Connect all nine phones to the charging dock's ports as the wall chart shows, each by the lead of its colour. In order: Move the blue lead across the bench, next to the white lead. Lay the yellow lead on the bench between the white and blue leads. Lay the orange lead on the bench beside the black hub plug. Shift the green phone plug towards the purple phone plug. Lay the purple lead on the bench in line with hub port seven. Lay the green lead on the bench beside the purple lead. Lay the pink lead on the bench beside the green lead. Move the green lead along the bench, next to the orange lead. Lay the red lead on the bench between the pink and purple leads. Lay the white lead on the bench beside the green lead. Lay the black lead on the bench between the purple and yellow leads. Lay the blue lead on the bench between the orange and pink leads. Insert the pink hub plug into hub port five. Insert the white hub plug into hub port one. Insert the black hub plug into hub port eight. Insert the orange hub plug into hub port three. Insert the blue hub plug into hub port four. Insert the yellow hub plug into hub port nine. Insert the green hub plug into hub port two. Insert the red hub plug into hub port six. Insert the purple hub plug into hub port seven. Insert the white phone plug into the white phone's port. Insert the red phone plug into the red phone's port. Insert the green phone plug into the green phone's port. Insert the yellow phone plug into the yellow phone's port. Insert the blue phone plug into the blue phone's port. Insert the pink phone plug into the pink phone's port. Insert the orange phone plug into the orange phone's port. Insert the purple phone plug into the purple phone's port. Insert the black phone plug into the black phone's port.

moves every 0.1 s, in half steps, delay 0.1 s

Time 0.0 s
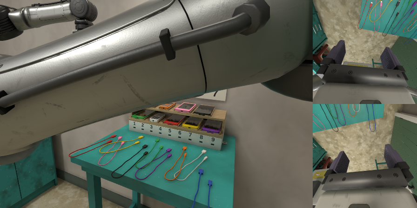C513 R519509356500600500590500457094e522489278 L429502425500600500590500457094e349469429

hold
B505500496
B518500486
B534500473
B547501464
B552502460
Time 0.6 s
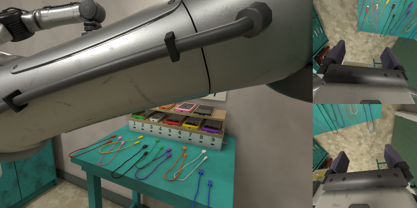C513 R525509356500600500588500452094e523489279 L439502430500600500588500452094e356469436

B549503462
B538504469
B517503481
hold
hold
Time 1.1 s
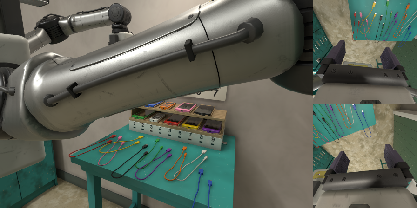C513 R536509359500600500582500443094e526489282 L458501442500600500582500443094e379469458

hold
hold
hold
hold
hold
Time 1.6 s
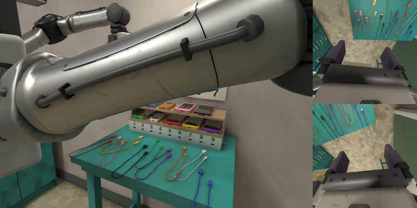C513 R535509358500600500582500443094e526489281 L457502441500600500582500443094e379469457

hold
hold
R499510502500500500460 L489500504
R500522503500500500460 L474502511500498500500
R501538506500498500460e512532501 L451504521
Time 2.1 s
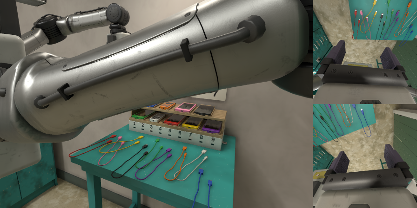C513 R535510358500600500582500443094e526489281 L456502441500600500583500443094e378469457

R502552507e516546502 L430506529500496500500
R503568510500496500460e514550501 L412506536500496500500
R503576510500494500468e510542500 L404508540500494500500
R503582510500492500500 L400508542499494502500
R501584511500492500500 L400506542499494502500
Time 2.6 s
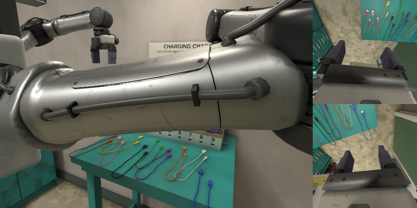C513 R536527360500600500584500446061e529499281 L435504450500600500585500447094e359471464

R503586512500492500500 L401508540500496500500e399520511
R503586512500490500500e508532503 L401508540500496500500e401520505
R504586511500490500500e506532505 L402508543499494502500e403526501
R504588511500492500500e505526506 L402508543499494502500e407532497
R503586512500492500500e506522509 L403508541502494501500e409534491
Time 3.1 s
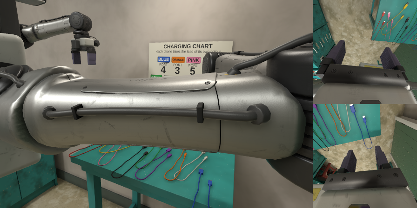C513 R537550363500600500589500454051e531507282 L409506461500600500587500451094e332477466

R503586512500492500500 L401506540502494501500e410536486
R503584512500492500500 L401506540e412538483
R503584512501492498500 L403508541500496500500e417540480
R506580515501492498500e510520523 L410508539500494500500
R507576518502492501500 L420506532
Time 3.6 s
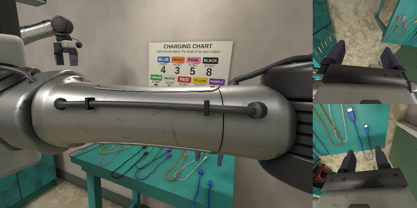C513 R538573367500600500592499461051e533511286 L382508472501600500589500455094e308488462

R506566522502494501500 L443504525500496503500
R507552523500496500500 L466504514
R509534522 L485502506
R508518519
R503506512 L500500500
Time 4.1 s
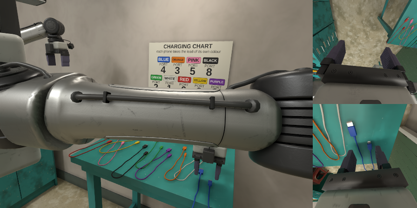C513 R540587372500600500593500464051e535514295 L371509476499600500590500457094e298493459

hold
R500500500
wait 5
R500506500
R500516500
R500528500
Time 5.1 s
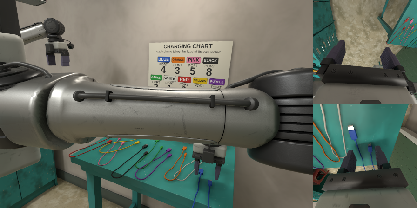C513 R540588373500600500593500464051e536514297 L371509476499600500590501457094e298493459

R499534502
R499530502
R500520500
R501510498
L500500500
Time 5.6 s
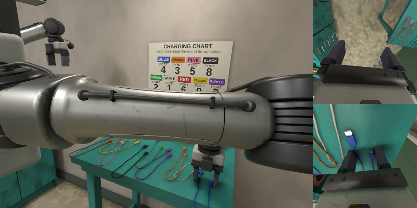C513 R540595374500600500593500464051e536516299 L371509476499600500590501457094e298493459

R501504498500498500461
hold
R498504499500500500500
hold
hold
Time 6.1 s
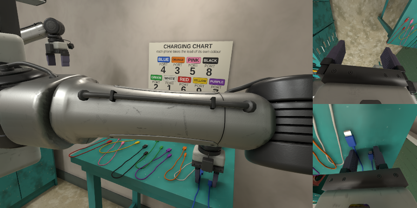C513 R540595373500600500594500465038e536516299 L372509476499600500590501457094e298493459

R500504500
hold
hold
hold
hold
R498490499
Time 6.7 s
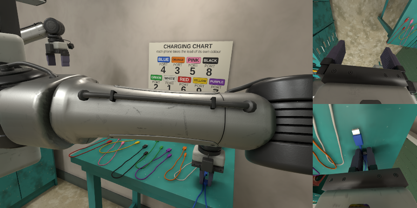C513 R540595373500600500594500465014e536516299 L372509476499600500590501457094e298493459

R497474498
R496444492e494482475
R495420484e490476464
R492404474
R490398467
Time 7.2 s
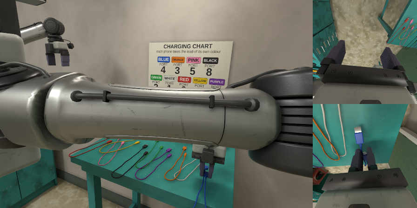C513 R539584372500600500594500465014e535513294 L371509476499600500590501457094e298493459

R493392470
R505394481499502502500
R535412507
R564440534498502499500
R577482557498502499500e517466566
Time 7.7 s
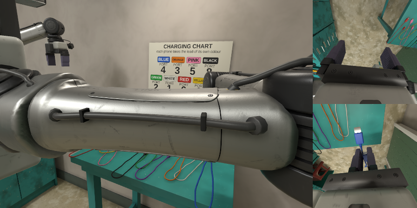C513 R541558367500600500593500464014e532511285 L371509476499600500590501457094e298494459

R575522567500502500500
R560558566500502500500
R545582560
R531594552
R522600547501502498500e509524564
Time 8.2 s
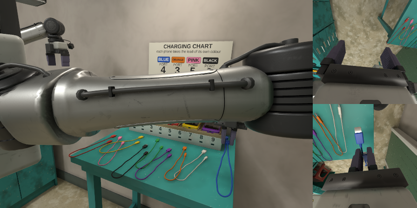C513 R558565382499600500593500463014e537507305 L371509476499600500590501457094e298493459

R517600543e505526562
R515594537e503530558
R511576526
R506554515
R504538508
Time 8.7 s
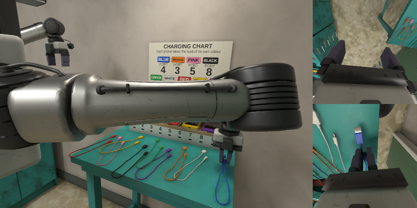C513 R562589393500600500592500462014e538514320 L371509476499600500590501457094e298493459

R500528503
R500516500
hold
hold
hold
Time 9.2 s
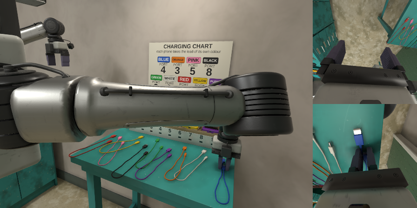C513 R563595394500600500592500462014e538517323 L371509476499600500590501457094e298493459

R500500500500500500510
hold
hold
hold
hold
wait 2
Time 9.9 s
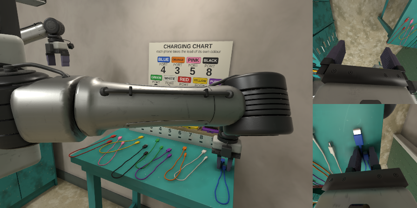C513 R563595394500600500592500462024e538517323 L371509476499600500590501457094e298493459

hold
R500486500500500500535
R499472502
R481454511500502500500
R460448522500504500500e499472502
R432460539500508500500e498474516
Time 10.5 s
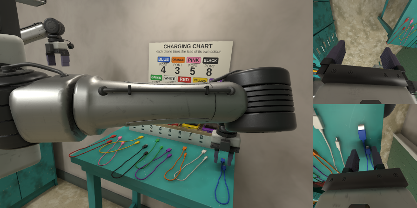C513 R560588395500600500592500461039e538515322 L371509476499600500590501457094e298493459

R412484549500512500500e497484530
R401498553499514502500e494486544
R401498553500514500500
R403498554500514500500
R403500554502514501500
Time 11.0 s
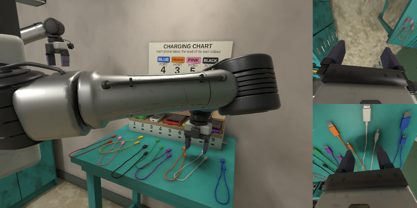C513 R537584408501600500587499451059e537510330 L371509476499600500590501457094e298494459

R401502553500514503500e486496565
R401500553499514502500e481490571
R403500554500514500500e477492573
R403500554500514500500e473498575
R401500553500514500500e470496572
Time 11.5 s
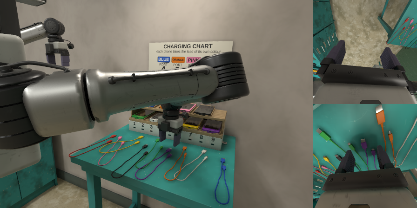C513 R511585422500600500580500440059e532508348 L371509476499600500590501457094e298493459

R401500553502514501500e464496576
R404500553502512501500e461498574
R405502551500512500500e457500573
R411508547500510500500
R420512545500506500500
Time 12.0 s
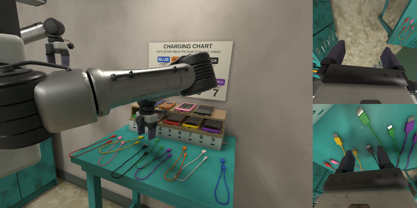C513 R485585436500600500572500430059e522508368 L371509476499600500590501457094e298493459

R444514530
R467512517
R487508507
hold
hold
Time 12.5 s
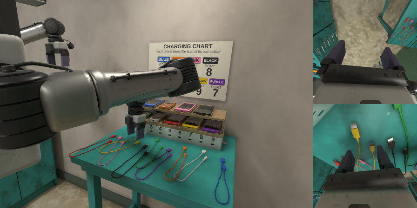C513 R474588442500600500571500429059e515511379 L371509476499600500590501457094e298493459

hold
hold
R501500498500502500500
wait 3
R502506501
R502514501
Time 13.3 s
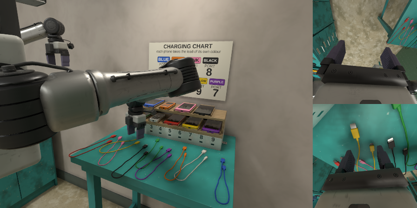C513 R474588442500600500570500429059e515511378 L371509476499600500590501457094e298493459

R503526500500502500500
R503534500e499512502
R503530500500502500500
R500520500500502500500
hold
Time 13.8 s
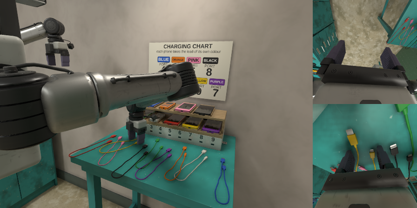C513 R475594442500600500569500427059e514514379 L371509476499600500590501457094e298494459

hold
R500500500500500500460
R500500500500500500460
R500500500500500500460
hold
R500500500500500500460
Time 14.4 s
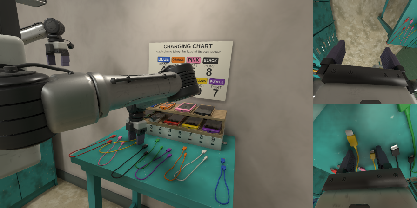C513 R475595442500600500569500427049e514515379 L371509476499600500590501457094e298494459

R500500500500500500467
hold
hold
hold
hold
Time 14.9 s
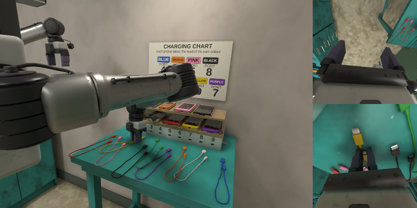C513 R475595442500600500569500427014e514515379 L371509476499600500590501457094e298494459

hold
hold
hold
hold
hold
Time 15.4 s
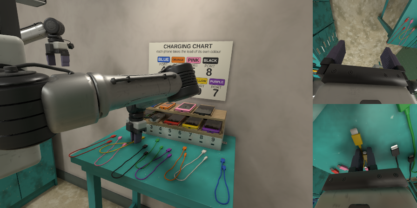C513 R475595442500600500569500427014e514515379 L371509476499600500590501457094e298494459

hold
R500488500
R498472499
R494446495
R487426487
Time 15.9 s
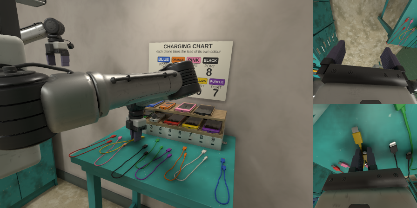C513 R475591442500600500569500427014e515513379 L371509476499600500590501457094e298494459

R482408481e505440484
R478400476e505436481
R482398471e507438475
R494402465500498500500e512444464
R521416453500492500500e525452444
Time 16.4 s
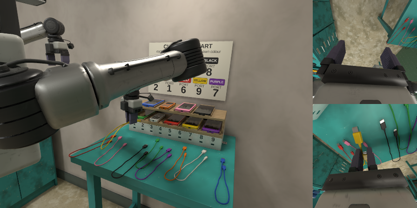C513 R470566436500600500569500427014e517499374 L371509476499600500590501457094e298493459

R549434442499486502500e537466425
R573460438499484502500e546486414
R586482437498484499500e547500410
R592496439498484499500e544510410
R592500442500484500500e538516411
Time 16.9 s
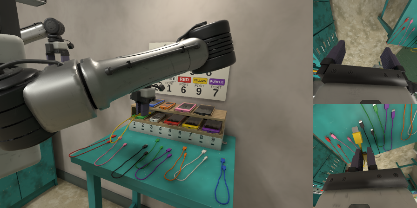C513 R486554421500600500577500437014e526492354 L371509476499600500590501457094e298493459

R592500442500484500500e533518412
R593500441498484499500e526518414
R592500442498486499500e521516413
R592500442500486500500e515518418
R592498442500484500500e511520420
